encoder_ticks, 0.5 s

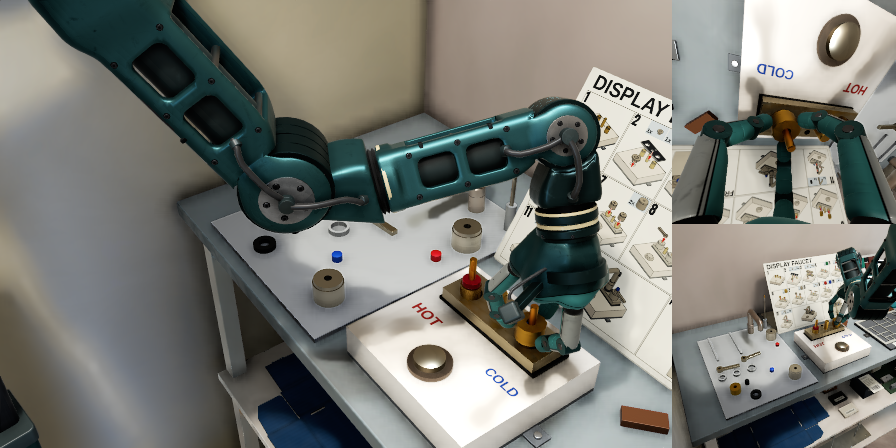R joints 38 26 77 -25 -96 -107, 429 -284 94, 11 22 -97, 42 87 25, 35, tips 0 -24 152, 24 14 152, -21 12 152. Torso joints 829. Base. Camera -131 -602 693, 52 61 -59, 74 -67 -4
2478,2349,2921,1764,950,836,35,0,-24,152,24,14,152,-21,12,152,829,0,0,2048

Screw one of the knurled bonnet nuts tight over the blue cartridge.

2489,2333,2936,1972,1159,186,17,0,-20,153,23,13,152,-20,11,152,829,0,0,2048
